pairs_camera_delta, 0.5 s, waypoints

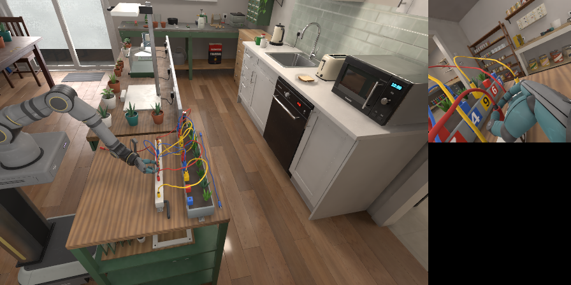R -255 118 982, 92 13 37, 21 62 -76, 3, tips 16 27 90, 16 48 91, 6 38 53. Base. Camera 1595, 6 -78 -63

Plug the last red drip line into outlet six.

position x=-2 y=+12 z=+9 rotation rx=-1.6 ry=-2.0 rz=+2.3 grip=-3 thumb thumb_x=+1 thumb_y=+6 thumb_z=-2 index index_x=+1 index_y=-6 index_z=-3 middle middle_x=+0 middle_y=-1 middle_z=+1 | base forward=+0 left=+0 turn_left=+0.0
